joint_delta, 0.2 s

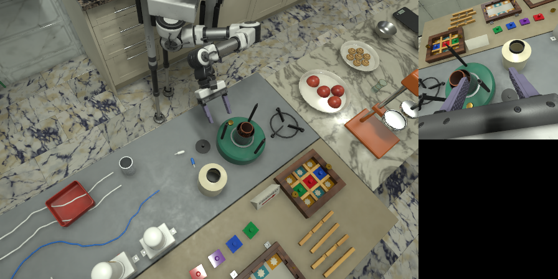R joints -98 102 61 129 110 91 -73, 641 278 268, 56 51 -66, 67 -74 0, 75. Torso joints 543. Base. Camera 1159 233 1104, -44 2 -90, -15 98 10

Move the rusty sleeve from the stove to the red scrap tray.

R436473489494514476558500 B500500500
